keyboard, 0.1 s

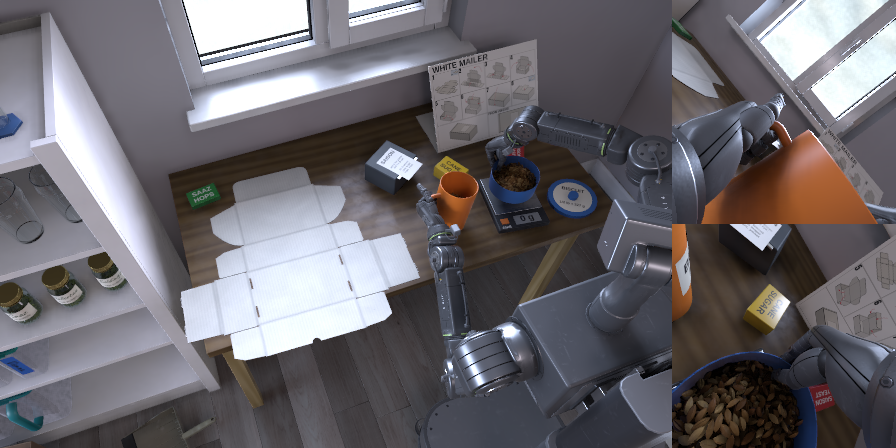R 427 1175 1012, 18 96 -22, -61 29 74, 0, tips 14 34 105, 17 44 106, 4 43 105, -10 39 102, -24 40 92. L 239 1130 899, 46 -12 88, 89 7 -45, 0, tips 45 -84 65, 19 -38 47, 4 -37 44, -10 -35 39, -24 -36 47. Base. Camera 1261, -3 82 57, 100 3 0

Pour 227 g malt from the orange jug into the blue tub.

-
